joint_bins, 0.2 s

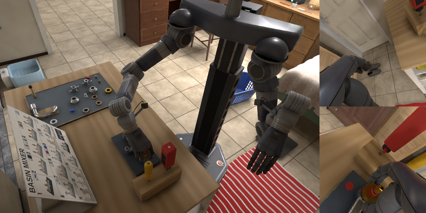R joints 21 61 -63 63 80 -75 -53, 555 -34 908, -1 -1 -100, 12 99 -1, 43, tips 15 18 125, 24 76 126, 6 76 126, -10 40 63, -21 39 59. L joints 75 30 -33 130 44 -115 -8, 347 351 1016, 0 0 -100, -100 0 0, 96, tips 15 12 123, 21 -106 124, 4 -106 125, -13 -107 122, -28 -104 102. Torso joints 601. Base. Camera 937 320 1693, -58 -43 -70, -62 78 4

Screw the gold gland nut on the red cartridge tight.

105 144 135 82 152 94 51 114 128 128 128 128 128 128 128 128 128 128 128 129 128 128 128 128 128 128 128 128 128 128 255 128 128 128 128 128 128 128 128 128 128 128 128 128 128 128 128 128 128 128
